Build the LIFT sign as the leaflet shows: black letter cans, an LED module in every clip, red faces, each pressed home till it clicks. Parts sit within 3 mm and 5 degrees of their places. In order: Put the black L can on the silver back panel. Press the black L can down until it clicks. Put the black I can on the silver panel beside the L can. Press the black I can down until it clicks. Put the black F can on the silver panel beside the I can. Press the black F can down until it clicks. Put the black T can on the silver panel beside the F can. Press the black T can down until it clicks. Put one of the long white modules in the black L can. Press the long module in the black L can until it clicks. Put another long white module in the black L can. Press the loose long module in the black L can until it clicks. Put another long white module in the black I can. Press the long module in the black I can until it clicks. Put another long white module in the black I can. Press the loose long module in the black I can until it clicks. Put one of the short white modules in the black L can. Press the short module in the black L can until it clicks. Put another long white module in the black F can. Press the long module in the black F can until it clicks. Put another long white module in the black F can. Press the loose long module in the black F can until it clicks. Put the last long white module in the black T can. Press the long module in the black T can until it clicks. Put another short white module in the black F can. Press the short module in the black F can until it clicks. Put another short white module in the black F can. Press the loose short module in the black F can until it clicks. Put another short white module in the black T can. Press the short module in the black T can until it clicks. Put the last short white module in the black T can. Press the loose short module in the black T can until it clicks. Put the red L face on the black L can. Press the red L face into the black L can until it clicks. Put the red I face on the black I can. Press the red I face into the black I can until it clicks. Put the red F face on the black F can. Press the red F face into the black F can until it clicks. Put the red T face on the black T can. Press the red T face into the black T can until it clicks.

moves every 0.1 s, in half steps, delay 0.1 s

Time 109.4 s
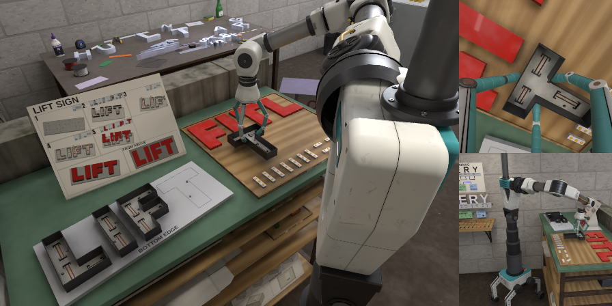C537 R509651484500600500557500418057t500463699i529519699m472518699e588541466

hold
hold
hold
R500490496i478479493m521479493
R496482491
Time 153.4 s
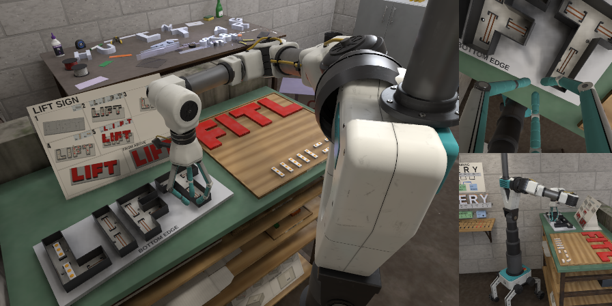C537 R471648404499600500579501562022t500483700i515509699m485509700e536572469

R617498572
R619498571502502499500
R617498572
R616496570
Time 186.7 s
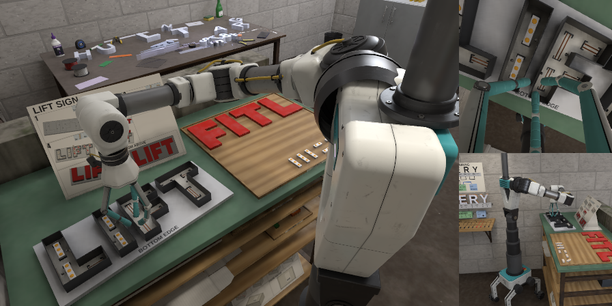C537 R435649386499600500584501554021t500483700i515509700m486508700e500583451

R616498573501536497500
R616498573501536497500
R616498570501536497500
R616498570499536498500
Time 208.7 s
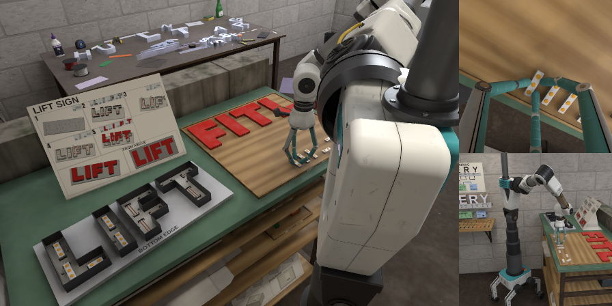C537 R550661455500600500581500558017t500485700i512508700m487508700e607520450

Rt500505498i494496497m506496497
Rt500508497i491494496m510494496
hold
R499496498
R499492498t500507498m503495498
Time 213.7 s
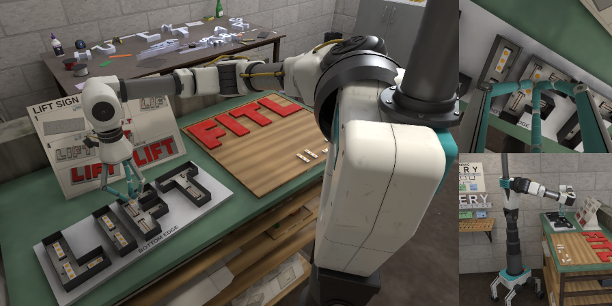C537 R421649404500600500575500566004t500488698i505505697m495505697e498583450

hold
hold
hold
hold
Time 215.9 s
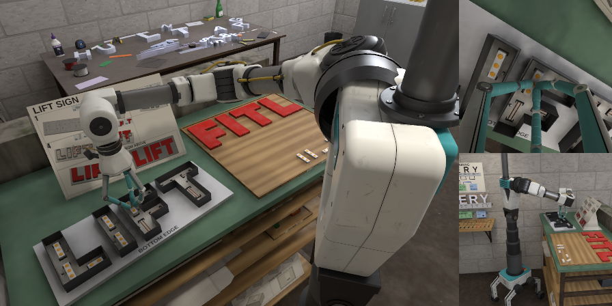C537 R421657405503600503575496566004t500488698i505505697m495505697e496585447

hold
R503500492
R499498494500496500500
R498498496
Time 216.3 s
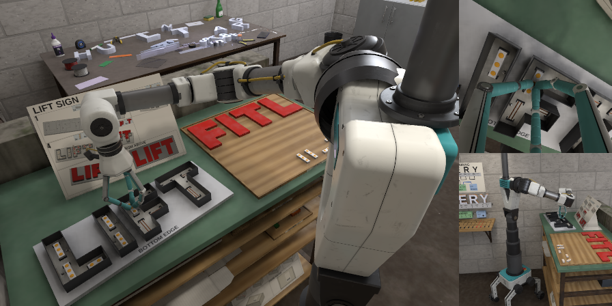C537 R421657404503600503575496566000t500491698i505501696m495502697e496585447

R499498498499502503500
R500498500499508503500
hold
R502498499
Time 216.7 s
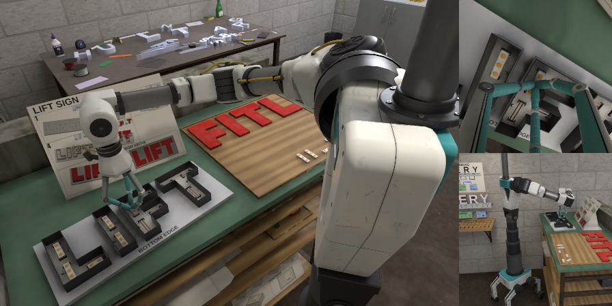C537 R421657404502600502576497565000t500492698i505502697m495502697e496585447

hold
hold
hold
hold
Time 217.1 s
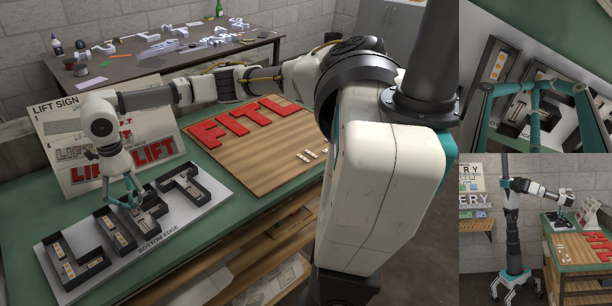C537 R421657404502600502577497564000t500492698i505502697m495502697e496585447

hold
Rt500501500i499501500m501501500
Rt500500501i500501501m500501501
R501496497t500499501i501502501m499501501
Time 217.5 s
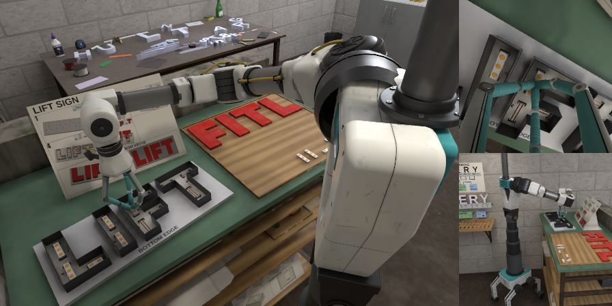C537 R421657404502600502577497564001t500491698i506503697m495503697e496585447

Rt500501499i498499499m502499499
R501496497t500500499i498500499m501500499
R501494497t500498500i502502501m497502501
R501492497t500495502i506504502m494504502
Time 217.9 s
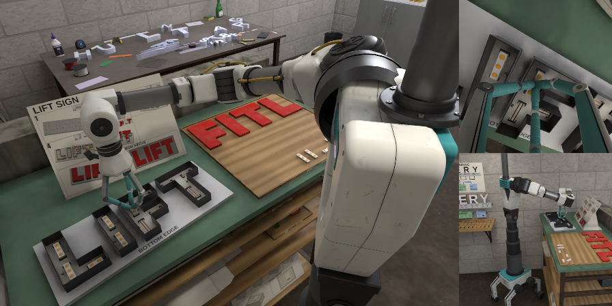C537 R421657404502600502577497564002t500491698i506503697m494503697e496585447

R501490497t500495502i507504502m494504502
R504492498499498503500
R504492500495496504500t500500501i500500501m500500501
R504494500495496504500t500504500i497498500m503498500
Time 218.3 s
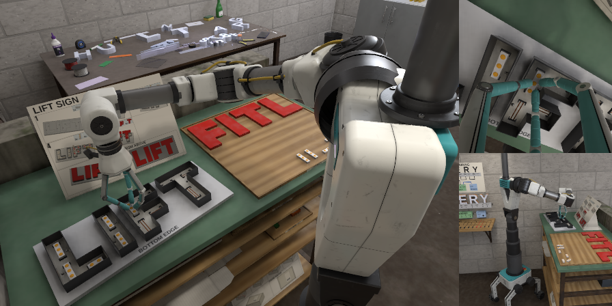C537 R421656404501600502576498565014t500487700i512507699m488507699e497585448

R501494497t500505500i496498500m504498500
Rt500506500i496498500m505498500
R497498495t500505500i496498500m504498500
Rt500505500i496498500m504498500
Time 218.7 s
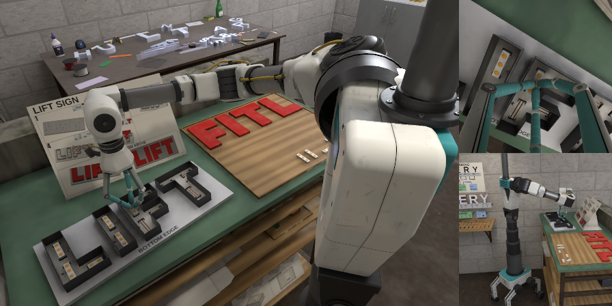C537 R421655404500600500575500566002t500494700i507504699m494504700e498585449

R501502497t500504500i496498500m504497500
R501504497t500501500i499499500m501499500
R501508497t500506497i494496497m506496497
R501512497t500507497i493496497m507495497
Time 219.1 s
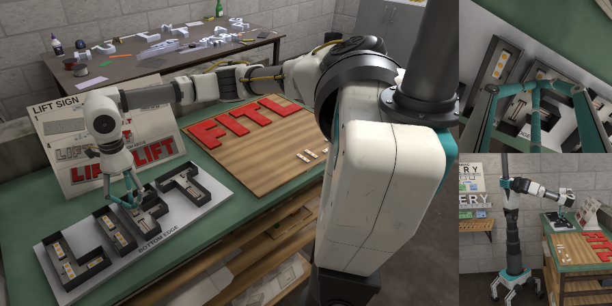C537 R421656404500600500575500566000t500495700i506504700m495504700e498585448

R501516497
R504520498t500508497i491494496m509494496
R502524499t500511496i488492495m513492495
R502526499
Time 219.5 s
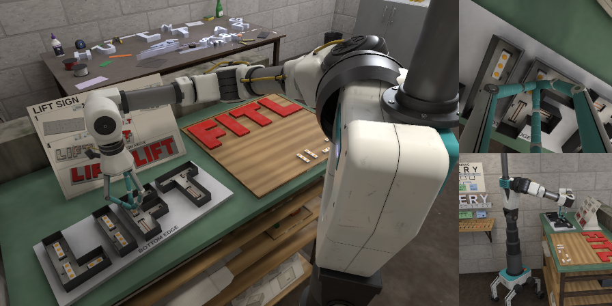C537 R421657403499600500575500566000t500496699i505504699m495504699e498586448

hold
hold
R502514499
R502504499t500510497m512492496
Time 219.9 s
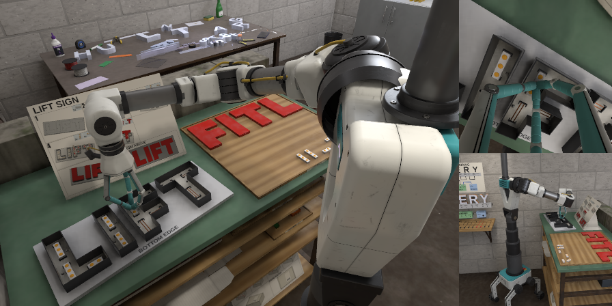C537 R421657403499600500575500566000t500496699i505504699m496504699e498586448

R504482498t500504498i493495497m506495497
R506458499500500500500t500494499i503501499m497500499
R518446505t500487500i509505500m490504500
R537448511t500488501i510505501m490505501
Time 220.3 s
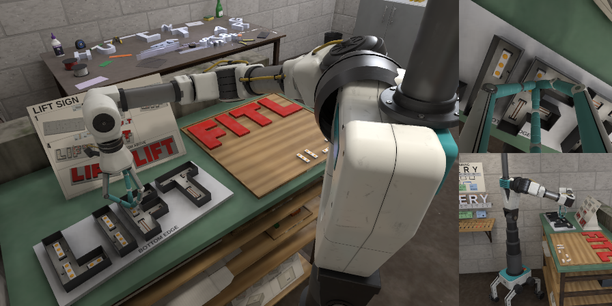C537 R421652404500600500575500566005t500490698i508505698m492504698e498584449

R565468524i507504501
R590482534500502500500
R610494542
R620496546
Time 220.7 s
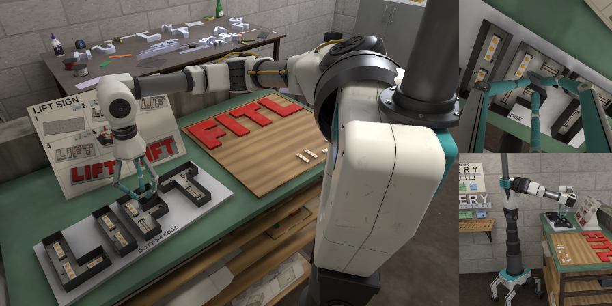C537 R434649409499600500576501565021t500483700i515508699m485508700e510581458

R626496548499502498500
R628498549499504498500
R628498549
R626498550
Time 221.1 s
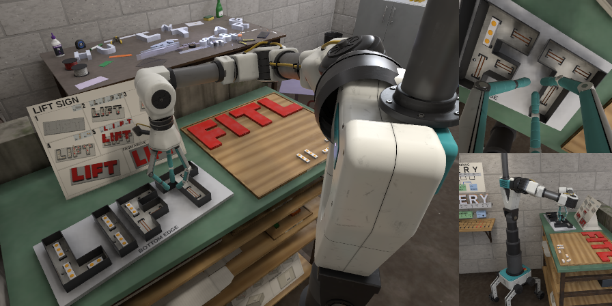C537 R456649418499600500577501564021t500483700i515508699m485508700e531577467

R626496548501502497500
R626498550
R628498549499504498500
R626498550
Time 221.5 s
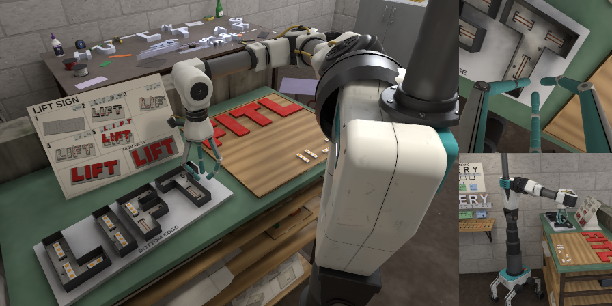C537 R478649428499600500578500563021t500483700i515508699m485508700e554566472

R626496550500504500500
R626496548
R626498548
R626498548499502498500
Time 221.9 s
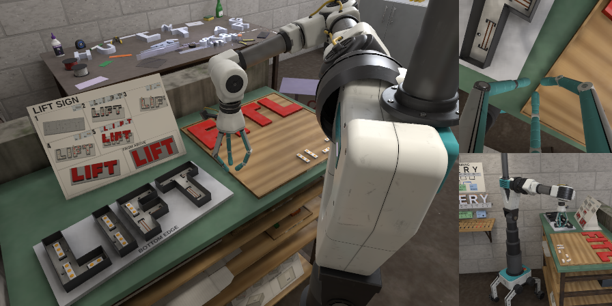C537 R499648437499600500579501562021t500483700i515508699m485508700e577547470

R626498550499504498500e610382447
R626496550e604388436
R626496550500504500500e595396429
R628498549e581404425
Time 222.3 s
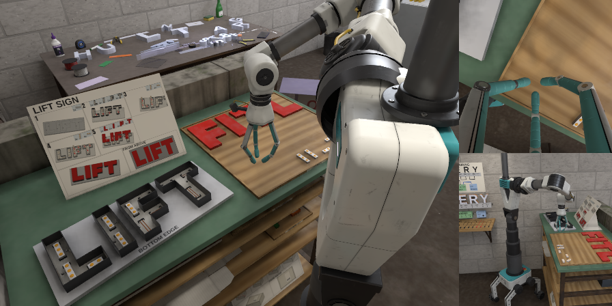C537 R521648446500600500580500560021t500483700i515508699m485508700e595528460

R626498550e574414424
R626500550500502500500e567428423
R624504549500504500500e559446429
R616512546e550464442
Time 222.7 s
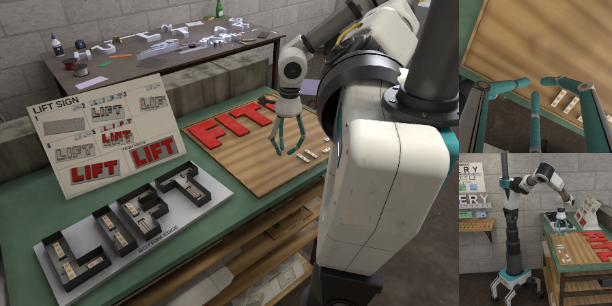C537 R543649455499600500581501559021t500483700i515508699m485508700e608514447

R596524538e533488464
R571534528
R544536517
R521530506
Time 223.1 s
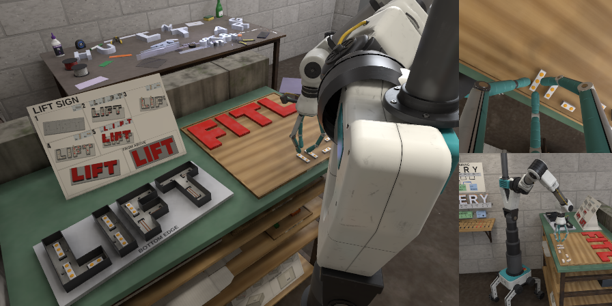C537 R557654461499600500581501559021t500483700i515508699m485508700e612512442

R506518499
hold
R499500498
hold
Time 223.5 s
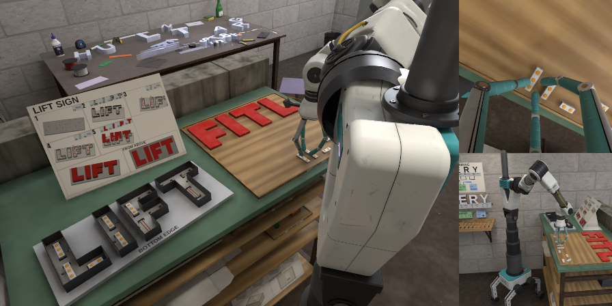C537 R558656461499600500581500559021t500483700i515508699m485508700e612513443

hold
hold
hold
R495500498
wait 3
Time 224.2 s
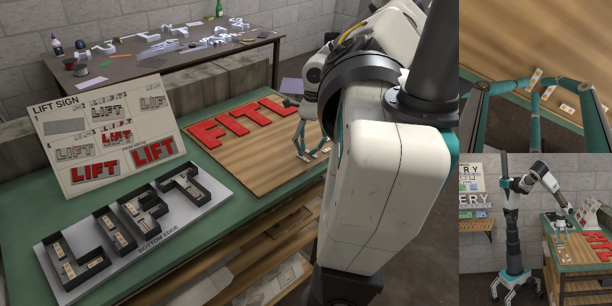C537 R558657461500600500581500559021t500483700i515508699m485508700e611514443

hold
R498502496500502500500
R498506496
R498512496
R499514498
R499514498
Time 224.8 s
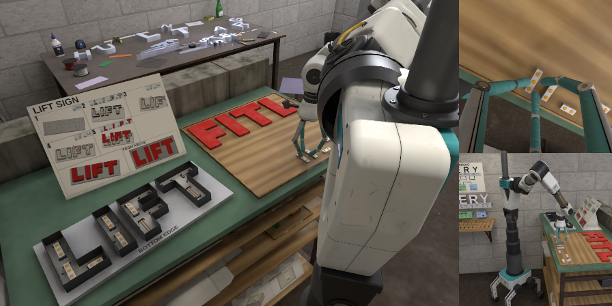C537 R558658461500600500582500558021t500483700i515508699m485508700e610515445

R499512498
R498510496
R498506496
hold
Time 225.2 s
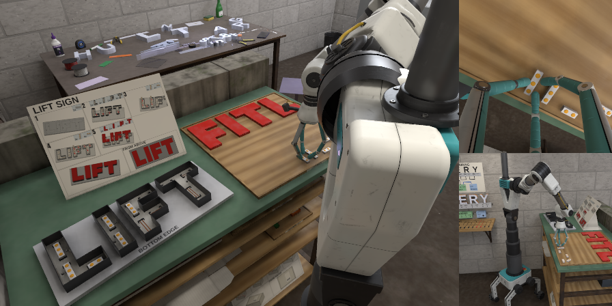C537 R558661461499600500582501558021t500483700i515508699m485508700e609516446

hold
Rt500503500i498499500m503498500
Rt500506500i496498500m505497500
hold
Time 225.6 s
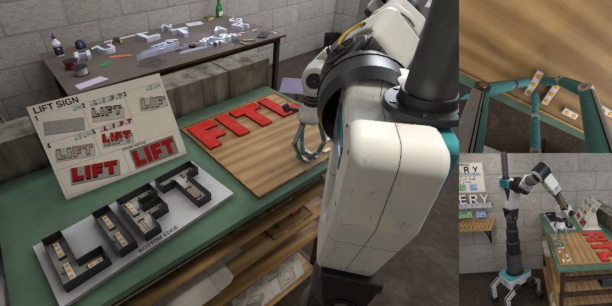C537 R558661461500600500582500558017t500485700i513508699m487507700e609516446

Rt500501499i496498500m505497499
R499500498t500503499i499499500m503498499
Rt500507498i494496498m507495497
Rt500510497i492495496m509494496
R499496498
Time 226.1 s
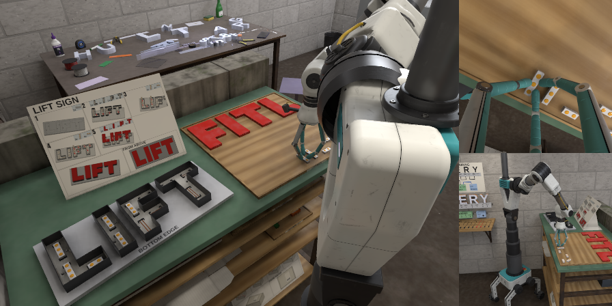C537 R558661461499600500582501558011t500487700i510507699m491506699e609516446

R499492498i494495497m508494497
R499486498t500508498i494494498m507494497
R498478496m507494497
R498472496
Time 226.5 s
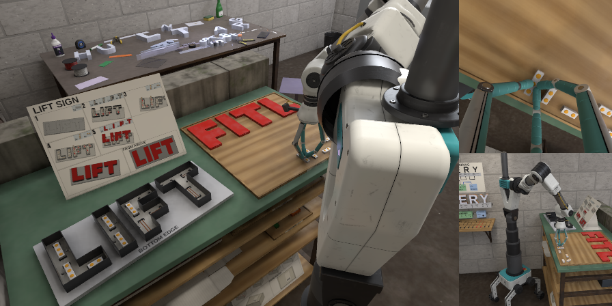C537 R558660461500600500581500558004t500489699i506506698m495505698e610515445

R498472496
R499480498
hold
hold
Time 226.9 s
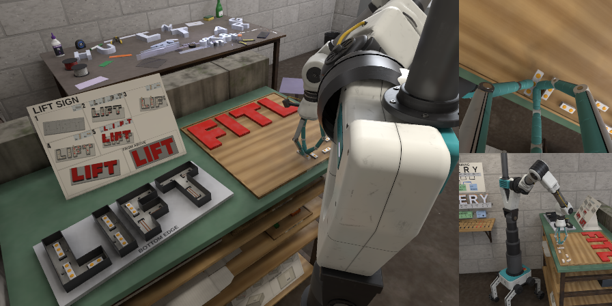C537 R558656461500600500582500558004t500489699i506506698m496505698e611513443

hold
R498494496
R496488497
R495480494
R489474492e507498492
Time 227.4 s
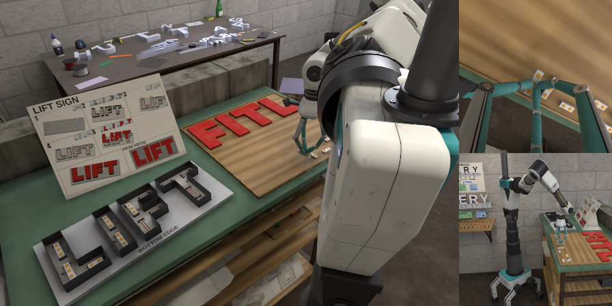C537 R558655461500600500582500558004t500489699i506506698m496505698e611512442

R480468487e505496493
R472466483e499498498
R458470474e490500507
R446474466e484506517
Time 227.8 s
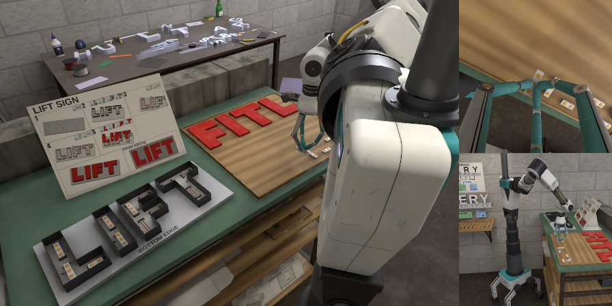C537 R554650459499600500582500558004t500489699i506506698m496505698e612510441

R431482458499498498500e474516533
R422486454e466526543
R409492446e456540557
R400496442500498500500e448552563
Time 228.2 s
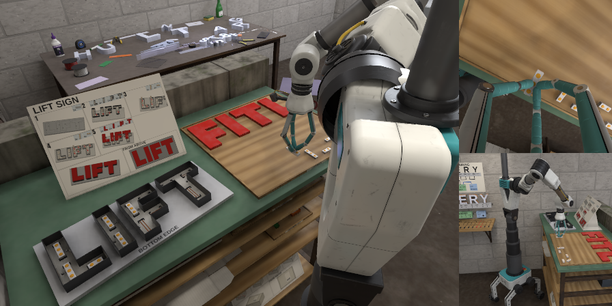C537 R543647452500600500581500558004t500489699i506506698m496505698e606513447

R392498437500496500500e441568571
R387500433
R384498432
R384498430501498502500
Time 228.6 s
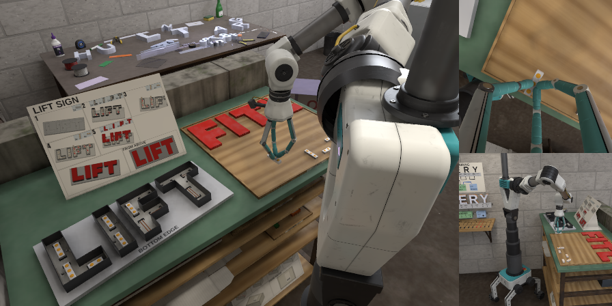C537 R525647442501600500580500560004t500489699i506506698m496505698e595527460

R384498430501496502500
R384498430
R384498430502496499500
R384498430
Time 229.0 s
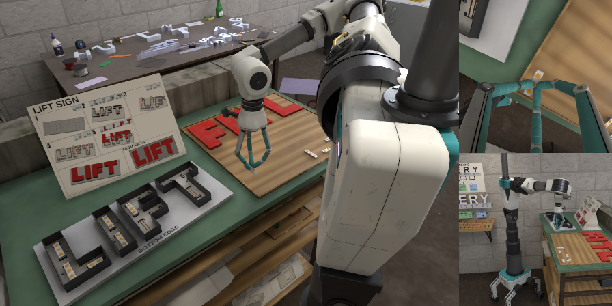C537 R505647430500600500579500561004t500489699i506506698m496505698e576549470

R384498430
R385498429501498502500
R385496429501496502500e363594489
R387496428e362578478
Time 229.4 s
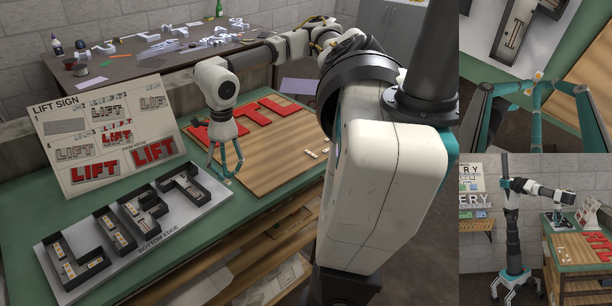C537 R484647419501600500578500562004t500489699i506506698m496505698e551570471

R385496429
R388498430500496500500
R392498433
R397498435
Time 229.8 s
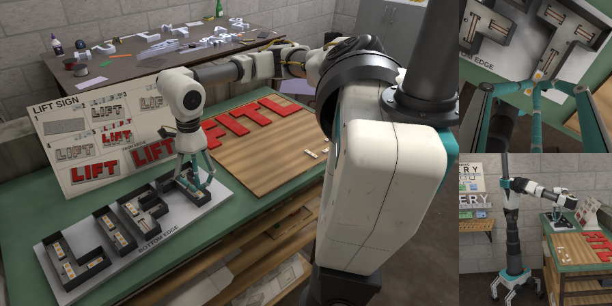C537 R465647407501600500577499564004t500489699i506506698m496505698e527581464

R404498440501498502500
R411498445
R424498453501498502500
R431498458501498502500
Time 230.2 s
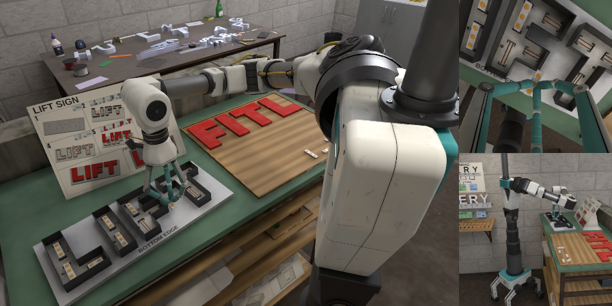C537 R448647397501600500576499565004t500489699i506506698m496505698e510586456

R442498464
R451500468501498502500
R463506474
R472510480
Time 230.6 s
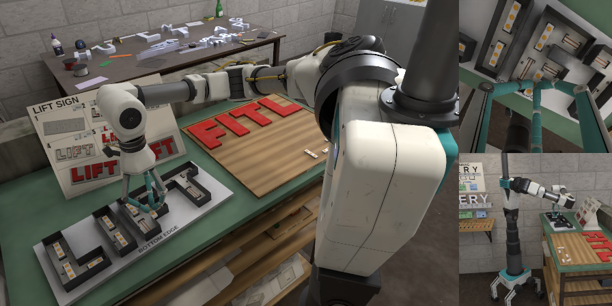C537 R438647391501600500575499566004t500489699i506506698m496505698e501587450

R483512488
R492510493
hold
hold
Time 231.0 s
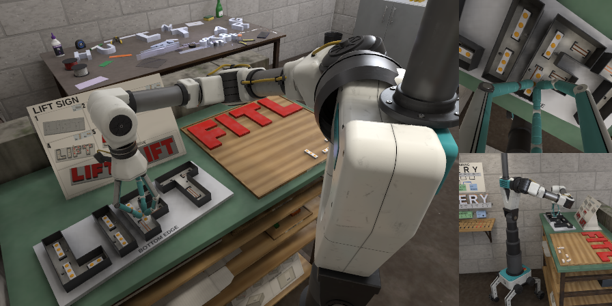C537 R434649389501600500575499566004t500489699i506506698m496505698e499588448

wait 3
R504498498
R505498497
hold
hold
